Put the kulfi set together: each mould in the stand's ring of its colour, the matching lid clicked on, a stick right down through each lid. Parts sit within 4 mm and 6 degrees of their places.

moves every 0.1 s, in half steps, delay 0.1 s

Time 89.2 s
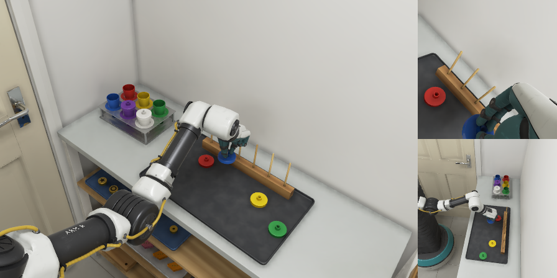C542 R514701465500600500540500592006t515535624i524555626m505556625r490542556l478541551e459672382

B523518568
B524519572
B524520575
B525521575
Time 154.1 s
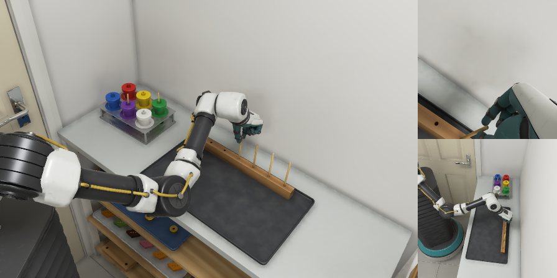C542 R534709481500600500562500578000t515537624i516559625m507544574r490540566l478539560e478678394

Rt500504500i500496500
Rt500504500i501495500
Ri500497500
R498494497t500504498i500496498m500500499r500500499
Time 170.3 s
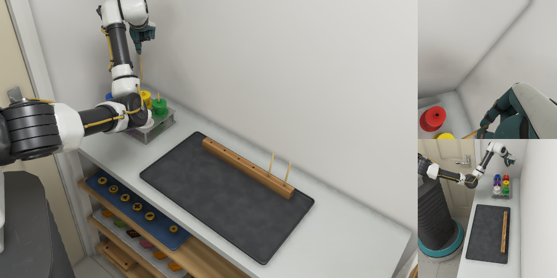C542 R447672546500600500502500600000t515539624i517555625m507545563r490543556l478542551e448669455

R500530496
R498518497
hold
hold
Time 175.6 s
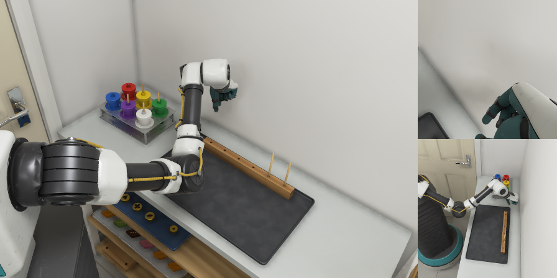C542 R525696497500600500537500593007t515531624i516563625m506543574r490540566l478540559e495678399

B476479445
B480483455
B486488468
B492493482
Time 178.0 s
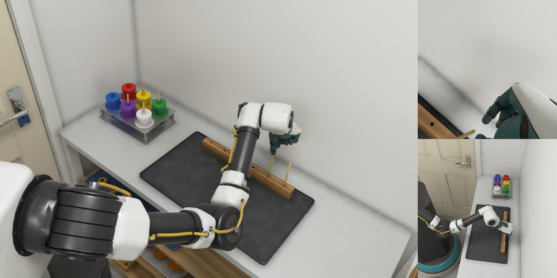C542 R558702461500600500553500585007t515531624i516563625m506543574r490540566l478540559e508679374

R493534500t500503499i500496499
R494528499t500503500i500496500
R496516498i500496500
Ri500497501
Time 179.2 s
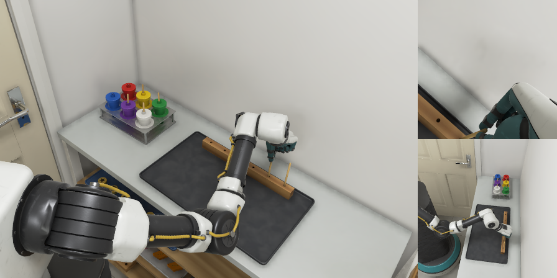C542 R557709462500600500553500585000t515534625i517550625m506543573r490540565l478540559e506682373

Rt501515495i501494497m500500497r500500497l501500497
Rt502513496i501495497m500500497r500500497
Ri501495497m500500497l501500498
R498492497i501495497m500500497r500500497l500500498
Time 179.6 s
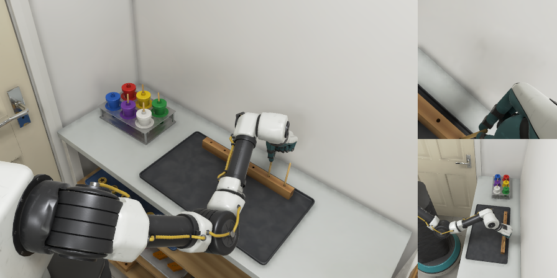C542 R557709462500600500553500585000t514534624i517550625m506543569r490540562l479540556e506682373

R498472497i501495497m500500497r500500497l500500498
R497448499
R497418499i501495497m500500497r500501497l500501498
R496398500498500501500
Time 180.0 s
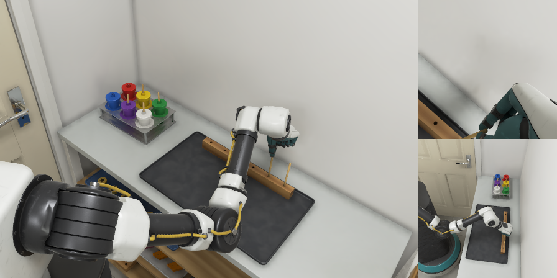C542 R557699462500600500553500585000t515534624i517550625m506544566r490540559l479540553e508679375

R493390507
R488394515i501495497m500501498r500501499l500501498
R480400529
R473412543
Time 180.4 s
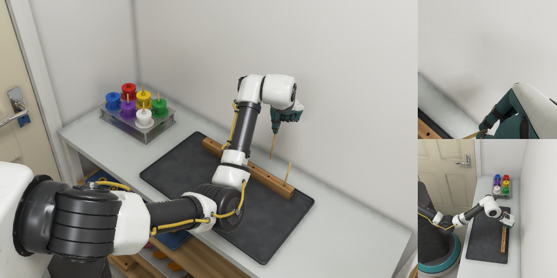C542 R555676466500600500553500585000t515534624i517550625m506544563r490542557l478541551e507669386

R470442550i501495498m500501499r499501499
R473470543
R483488522
R494494506
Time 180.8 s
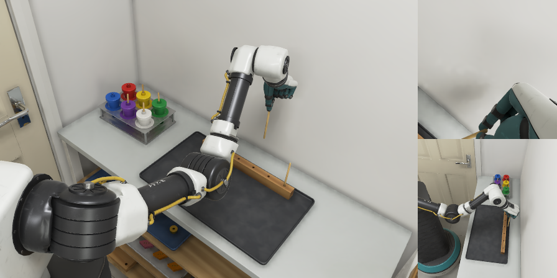C542 R550668475500600499552501585000t515534624i517550625m506545563r490542556l478542551e501662397

hold
R498496497
hold
hold
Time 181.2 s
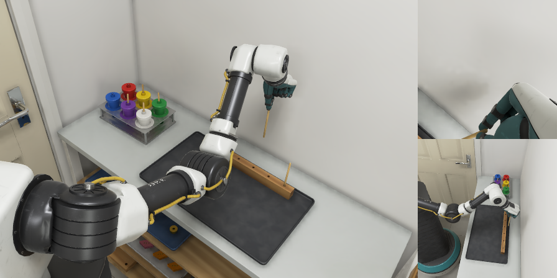C542 R550668475500600500552501585000t515534624i517550625m506545563r490542556l478542551e501662398

B501502503
Rt503513496i500496498r500501500 B503508513
B506516528
B509524541
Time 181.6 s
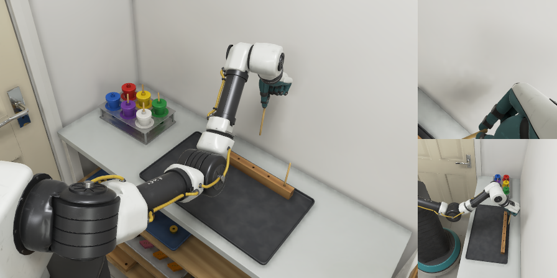C542 R542669482499600500549500587000t515534624i517550625m506545563r490543556l478542551e495662403

B511531552
B513537563
B513541568
B514543572
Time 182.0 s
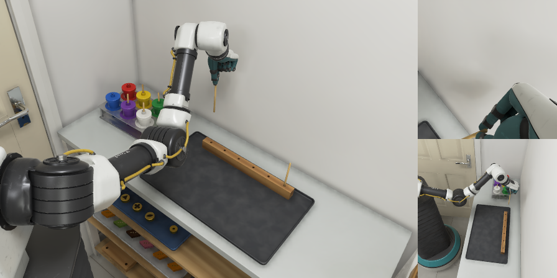C542 R499669512500600499532501595000t515534624i517550625m506545563r490543556l478542551e467662425

B514543572
B513540568
B512536562
B510531553
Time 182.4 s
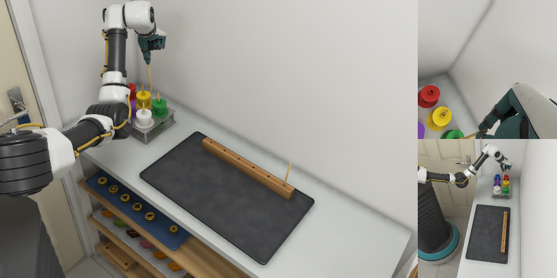C542 R444668535500600499512501599000t515534624i517550625m506545563r490543556l478542551e433662444

B508525542
B506517530
B503508516
hold
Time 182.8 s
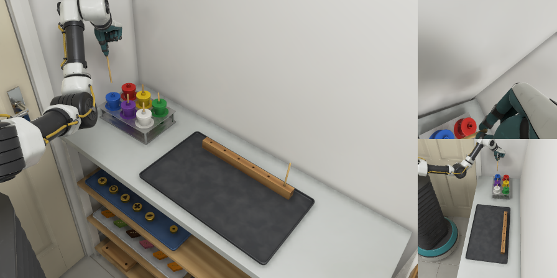C542 R418668541500600499502501600000t515534624i517550625m506545563r490543556l478542551e416662449

hold
hold
hold
Rt503514495i501497498
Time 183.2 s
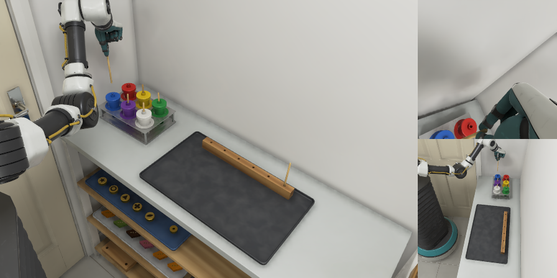C542 R420669541500600499502501600000t515534624i517550625m506545563r490543556l478542551e416662449

hold
hold
Rt502513496i501495498
hold
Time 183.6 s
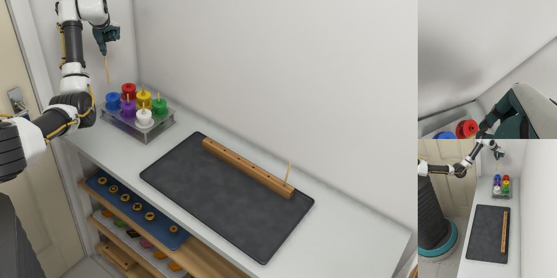C542 R419668541500600499502501600000t516536624i517551625m506545563r490543556l478542551e415662449

hold
R499510498503500501500
R502532503508500502500
R505542504511500502500
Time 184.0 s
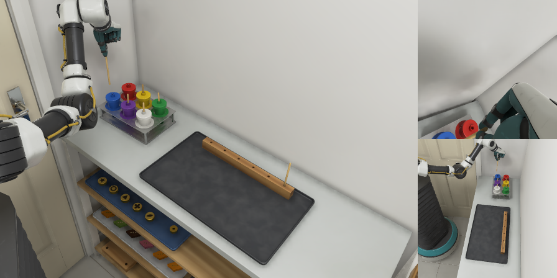C542 R419672542499600502502498600000t516536624i517551625m506545563r490543556l478542551e417665448

R503540501511500502500
R501532497508500502500
R498522497506500501500
R498514497
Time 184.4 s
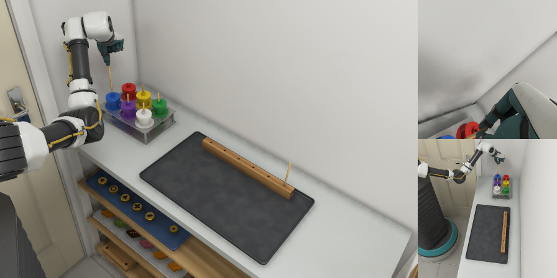C542 R420680542498600508502492600000t516536624i517551625m506545563r490543556l478542551e420671443

R498510497
R498508497
R498506497
R500504496
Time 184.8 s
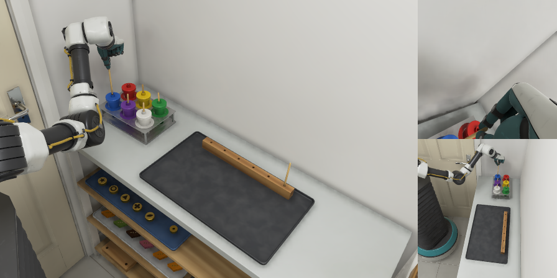C542 R420683542498600508502492600000t516536624i517551625m506545563r490543556l478542551e420673442

hold
hold
R499498498
R499514498
R498534497
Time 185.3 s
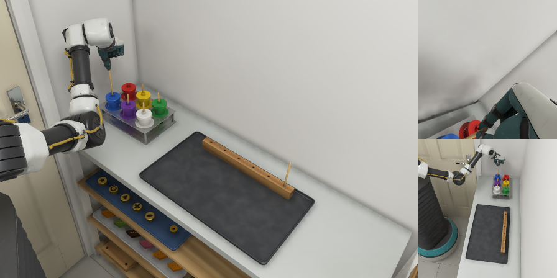C542 R420684542498600509502491600000t516536624i517551625m506545563r490543556l478542551e421673442

R498558497
R497570499
R497568499
R499558498
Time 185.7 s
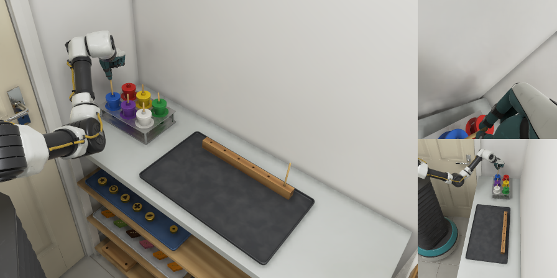C542 R420698543498600508502492600000t516536624i517551625m506545563r490543556l478542551e421678438

R498540497
R498526497t501510497i500496498
R498512497t500503499i500499500
Rt500499500i500501500
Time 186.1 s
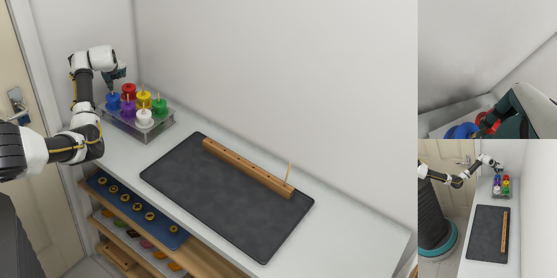C542 R419707543498600508502492600000t516535624i517551625m506545563r490543556l478542551e420681436

Rt500497500i500503501
R501496497t501495500i500505501
Rt500491500i498516500m500499505r500498503l500499504
Ri498513499m500498507r500499503l500499503
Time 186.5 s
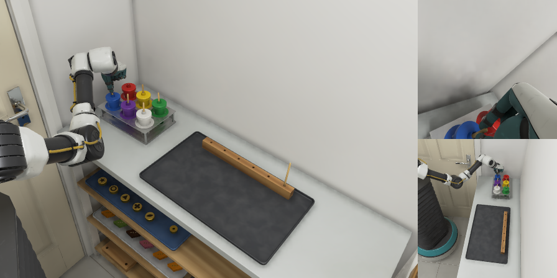C542 R420707543498600509502492600003t516531624i517553626m506545563r490543556l478541551e420681436

R498492497t499499500i498508499m500499508r500498507l501498506
R498474497496500498500t499504500i499501499r500500504l501499503
R503452498492500498500t500505500m500500505r500500504
R534446497489500498500m500500502r500500502l500500502
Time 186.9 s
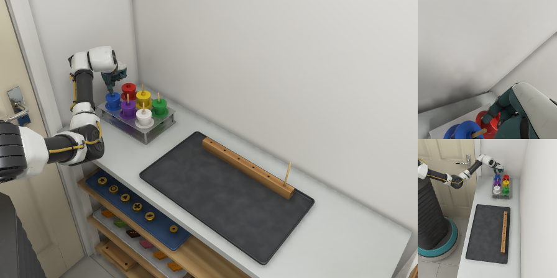C542 R420704543499600506502494600010t515529624i515564626m506544571r490541562l479539556e420678439

R568456492491498496500m500500502r500500502
R575472491494498499500t500501500m500500501r500500502
R563486491497500499500l501500502
R533494493m500500501r500499501
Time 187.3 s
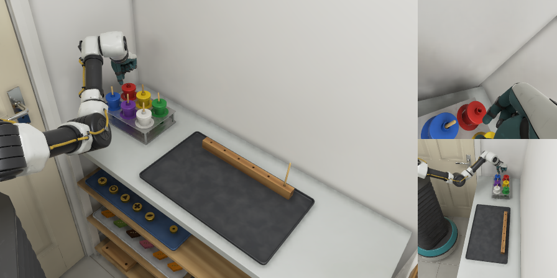C542 R433697541500600500501500600008t515531624i515563625m506543573r490541565l478539558e428672441

Rr500499501
hold
hold
hold
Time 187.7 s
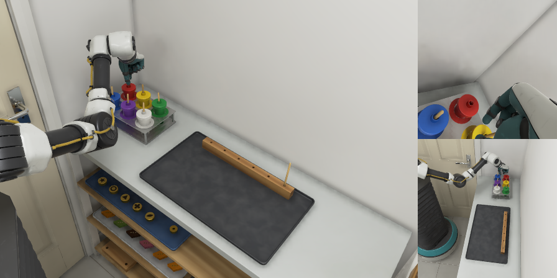C542 R436697541500600500502500600007t515531624i515563625m506543574r490540566l479539560e429672440

B498498496
B495493488
B491487479
B487482470
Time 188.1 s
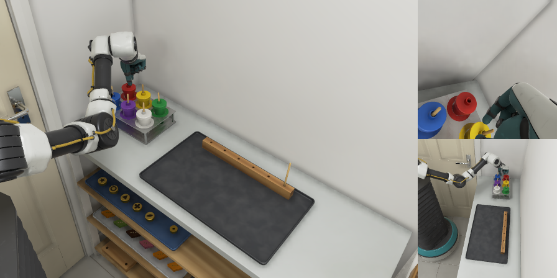C542 R442697539501600500504500600007t515531624i515563625m506543574r490540566l479539560e435672437

B483478462
B480474455
B478471450
B476469446
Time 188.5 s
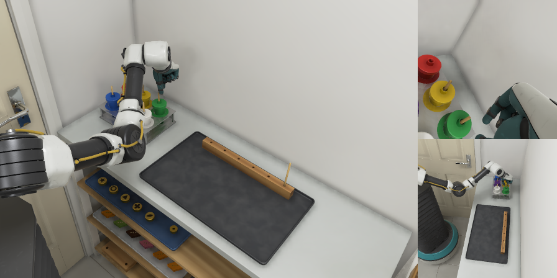C542 R477697524500600500516500599007t515531624i515563625m506543574r490540566l479539560e459672422

B474469444
B474468443
B475468443
B476469445
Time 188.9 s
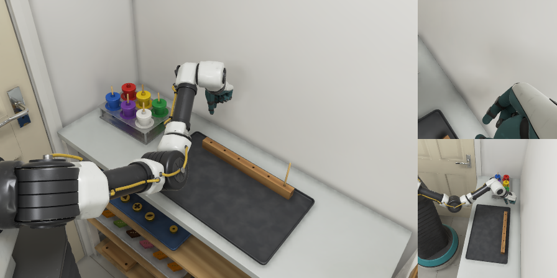C542 R521696496500600500533500594007t515531624i515563625m506543574r490540566l479539560e486672399

B477472450
B479474455
B483477461
B486481467
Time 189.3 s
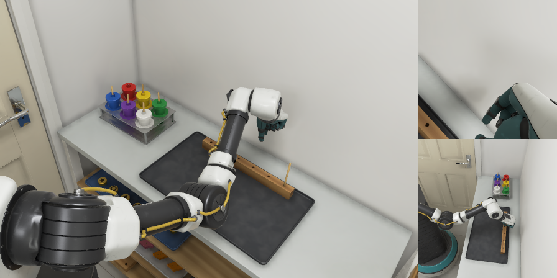C542 R556697465500600500547500588007t515531624i515563625m506543574r490540566l479539560e505672377

B490487476
B494492485
R496496500
hold
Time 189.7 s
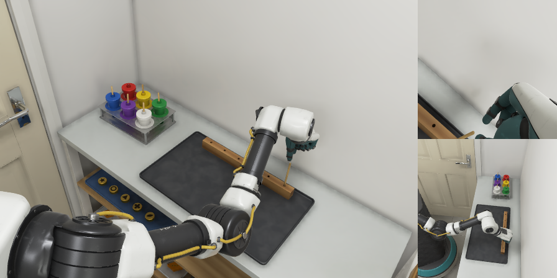C542 R569696451500600501553499585007t515531624i515563625m506543574r490540566l479539560e511672368

hold
hold
hold
hold
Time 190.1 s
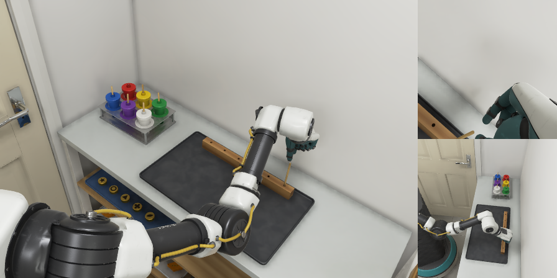C542 R568697452500600500552500585007t515531624i515563625m506543574r490540566l479539560e511672368

hold
hold
hold
R500502500
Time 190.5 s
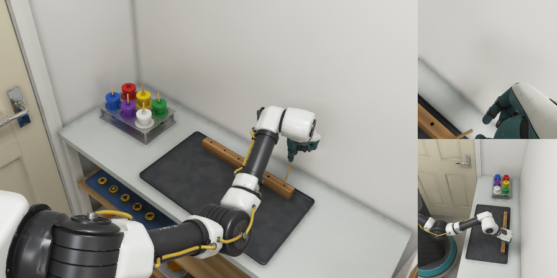C542 R569697451500600500552500585007t515531624i515563625m506543574r490540566l479539560e511672368

R506510501
R503512501
R500510500
hold
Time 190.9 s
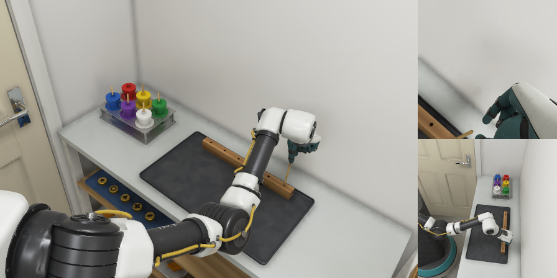C542 R570699452500600500552500585007t515531624i515563625m506543574r490540566l479539560e511672369

R496498498
hold
hold
hold
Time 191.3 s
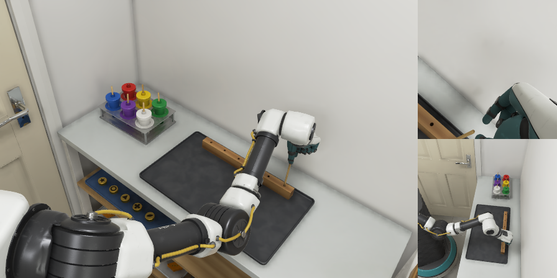C542 R570700452500600500552500585007t515531624i515563625m506543574r490540566l479539560e511672369

hold
R498496497
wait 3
R493514500
R490532499t500501500
R490536499t501505499i501495499m500500499r500500499l500500499
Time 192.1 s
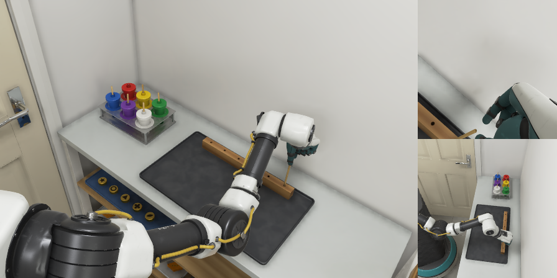C542 R569704452500600500552500585007t515531624i515563625m506543574r490540566l479539560e510674368

R496526500500498500500t500505500i501496500m500500501r500500501l500499500
R499516498r500500501
R498504497500500500500t499503501i500497501m500500501r500500501l500500501
Rt500504500i500496500
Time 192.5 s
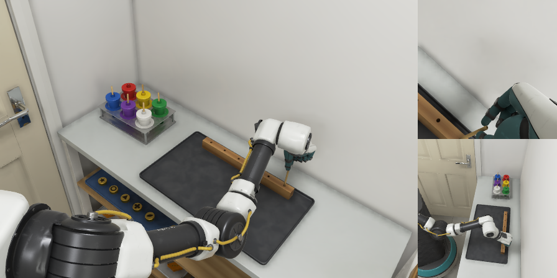C542 R569709452500600500552500586000t515536624i516559626m506543575r490540567l479538560e509675368

Rt500505500i500495500
Rt500506500i501494500
Rt500502499i500498499r500500499
R497492499t500506497i501493497m500500498r500500498l501500498
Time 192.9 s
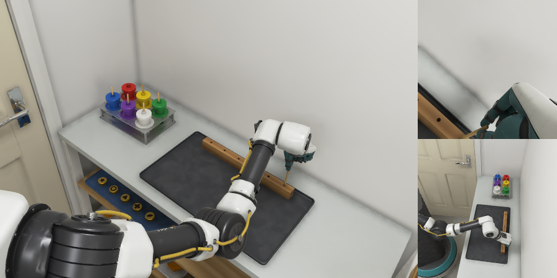C542 R568708452500600500552500586000t515539625i516556627m506543575r490540566l478539560e509675368

R498472497t501510496i502489495m500500497r500500497l501500497
R498446497t501512496m500500497r500500497
R497418499m500500497r500500497l501500497
R494398502m500500497r500500497
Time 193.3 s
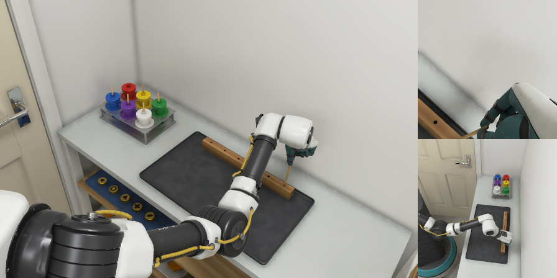C542 R569699452500600500552500585000t515540624i517555625m506543571r490540563l479539557e511672369

R488388503m500500497r500500497l501500498
R479390508500502500500m500500497r500500497l500500498
R462400519
R449414528t502511496m500500497r500501497l500500498
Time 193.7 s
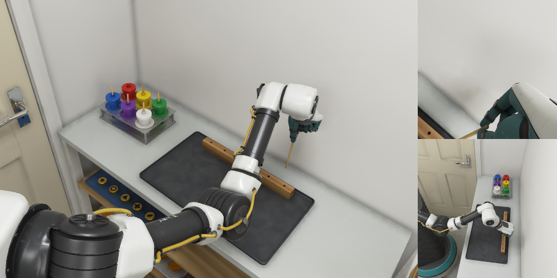C542 R564676455500600500553500585000t515540624i517555625m506544568r490540560l479539554e510664376

R446442530
R452472526m500500497r500501498l500501498
R471490514
Ri502489496m500501498r500501498
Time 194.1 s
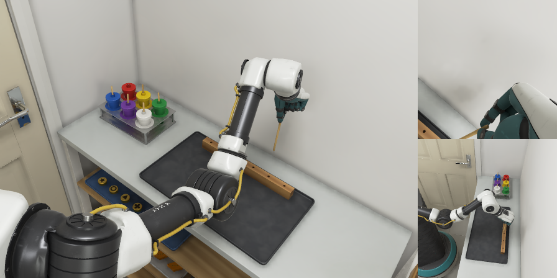C542 R555668460500600500553500585000t515540624i517555625m507544565r490541558l479540552e504661383

hold
Ri501489496m500501498r499501499l500501499
hold
B504503507
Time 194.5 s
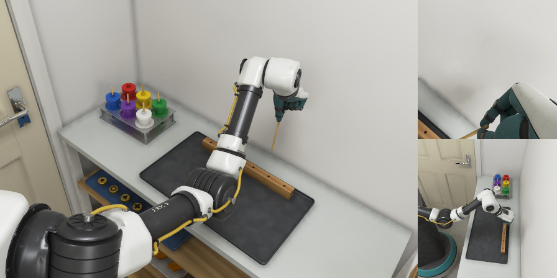C542 R555668460500600500553500585000t515540624i516555625m507545563r490542556l478541551e504661383

B512509520
B520515534
B527520546
B533525556
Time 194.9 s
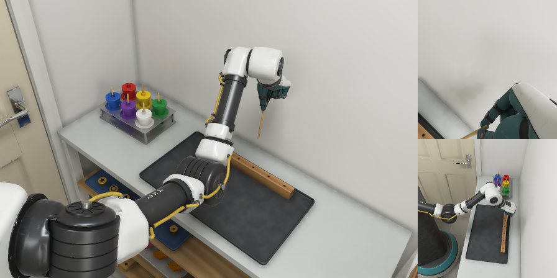C542 R538668481500600500544500590000t515540624i516555625m507545563r490542556l478541551e494661401

B537530564
B539532568
B540532570
B539532570
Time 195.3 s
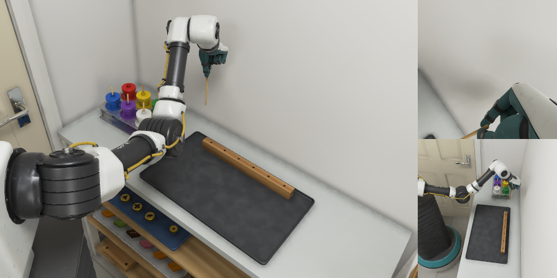C542 R491669524500600500525500597000t515540624i516555625m507545563r490542556l478541551e466661435

B537530565
B533526558
R501494494 B528522549
B521517538
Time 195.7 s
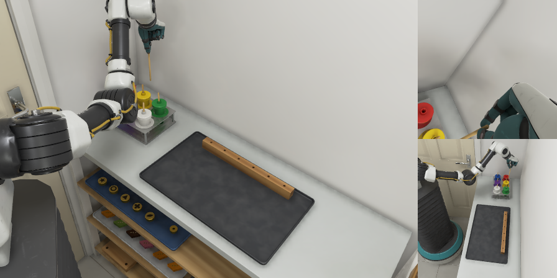C542 R445669551500600500507500600000t515540624i516555625m507545563r490542556l478541551e436661459

B514510524
B506504510
hold
hold
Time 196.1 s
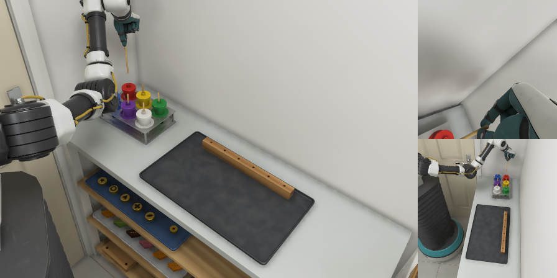C542 R433668556500600500503500600000t515540624i516555625m507545563r490542556l478541551e429661464

hold
hold
hold
hold
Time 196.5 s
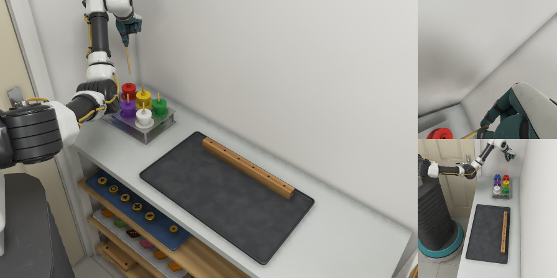C542 R433668556500600500503500600000t515540624i516555625m507545563r490542556l478541551e428661464

hold
hold
hold
R493518500503500501500
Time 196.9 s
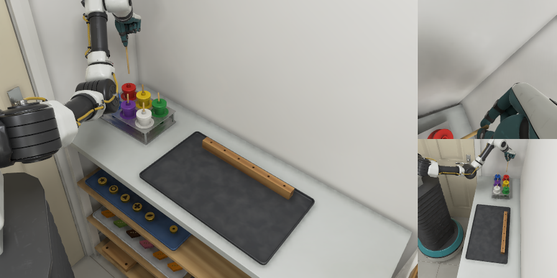C542 R434668556500600500503500600000t515540624i516555625m507545563r490542556l478541551e428661464

R486540504506500501500
R488546503507500500500
R493538500507500500500
R498528497506500501500
